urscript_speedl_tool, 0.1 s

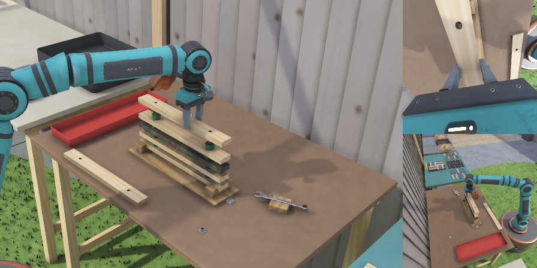R -2 834 1471, 0 100 0, -70 0 -71, 44. Camera 1052, 2 51 86, 100 -3 0

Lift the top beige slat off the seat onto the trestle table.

speedl(in_tool([0.000, -0.003, -0.022, 0.00, 0.00, 0.00]), a=5)
rq_move(173)
